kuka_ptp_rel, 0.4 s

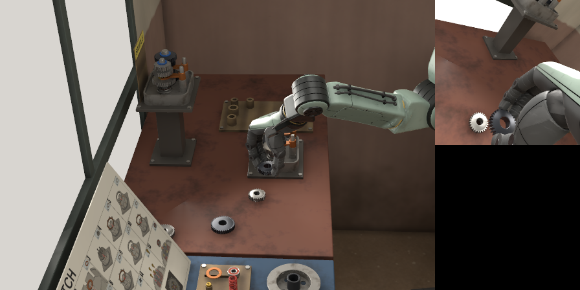R joints -48 8 107 -36 -102 66, 477 267 100, 0 1 -100, 87 -50 -1, 36, tips 19 28 148, 31 83 150, 8 83 149, -14 51 67. Torso joints 757. Base. Camera -75 1550 1079, 39 -74 -55, -90 -44 -5

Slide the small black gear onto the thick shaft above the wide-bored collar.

PTP_REL {A1 9.92, A2 -1.81, A3 10.92, A4 1.92, A5 -2.36, A6 -12.67}
GRIP(21.4)
